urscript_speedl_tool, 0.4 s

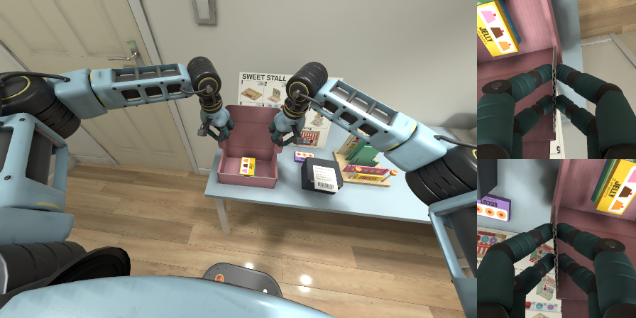R 146 384 397, -1 97 23, -99 1 -10, 0, tips 19 -8 130, 19 5 131, -19 6 131, -19 -6 131. L -64 384 422, 7 97 21, -94 -1 35, 0, tips 19 4 130, 19 -9 130, -19 -8 130, -19 5 130. Base. Head 12 51. Camera 1309, 0 78 63, 100 0 0

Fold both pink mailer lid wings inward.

speedl(in_tool([0.045, 0.024, 0.015, 0.12, -0.45, 0.48]), a=5) # right
rq_move(255) # right
set_thumb([0.000, 0.000, 0.000]) # right
set_index([0.000, 0.000, 0.000]) # right
set_middle([0.000, 0.000, 0.000]) # right
set_ring([0.000, 0.000, 0.000]) # right
speedl(in_tool([0.046, -0.023, 0.013, -0.12, -0.46, -0.45]), a=5) # left
rq_move(254) # left
set_thumb([0.000, 0.000, 0.000]) # left
set_index([0.000, 0.000, 0.000]) # left
set_middle([0.000, 0.000, 0.000]) # left
set_ring([0.000, 0.000, 0.000]) # left
set_base([0.000, 0.000, 0.000])
set_head([0.00, 0.00])
